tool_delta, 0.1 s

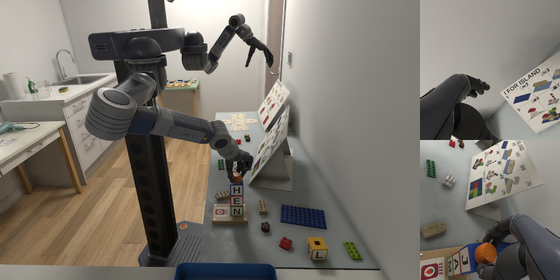R 68 502 755, 0 100 0, 65 0 76, 32, tips 15 22 124, 25 70 126, 6 69 125, -10 43 56, -22 42 51. L 237 206 1316, 0 100 0, -95 0 30, 96, tips 15 12 123, 21 -106 124, 4 -106 125, -13 -107 122, -28 -104 102. Base. Camera 688, -2 42 91, 100 6 0

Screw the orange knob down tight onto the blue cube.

R501499501501500479510t500494500i499508500m500508500r500499502l500500500 L500500500500500500500 B500500500
